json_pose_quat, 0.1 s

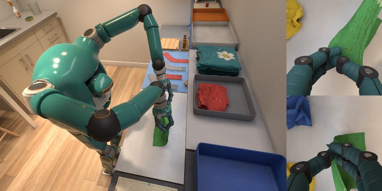R 492 -108 182, 21 -17 -96, -98 0 -22, 0, tips 0 -3 145, 12 0 144, -12 3 147. L 479 105 142, 30 -43 -85, -82 -58 0, 0, tips 0 0 143, 12 3 145, -12 -2 146. Base. Camera 526 -557 877, -20 67 -71, 97 22 -7
{"right": {"position": [0.492, -0.108, 0.182], "rotation": [0.018, -0.694, 0.707, -0.135], "gripper": 0.000, "thumb": [0.000, -0.003, 0.145], "index": [0.012, 0.000, 0.144], "middle": [-0.012, 0.003, 0.147]}, "left": {"position": [0.479, 0.105, 0.142], "rotation": [0.127, 0.853, -0.443, 0.244], "gripper": 0.000, "thumb": [0.000, 0.000, 0.143], "index": [0.012, 0.003, 0.145], "middle": [-0.012, -0.002, 0.146]}, "base": [0.000, 0.000, 0.000]}

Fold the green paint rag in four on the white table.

{"right": {"position": [0.511, -0.108, 0.169], "rotation": [0.033, -0.691, 0.706, -0.153], "thumb": [0.000, 0.026, 0.126], "index": [0.012, -0.019, 0.133], "middle": [-0.012, -0.021, 0.133]}, "left": {"position": [0.494, 0.106, 0.131], "rotation": [0.130, 0.851, -0.442, 0.252], "thumb": [0.000, -0.023, 0.128], "index": [0.012, 0.022, 0.133], "middle": [-0.012, 0.019, 0.134]}}
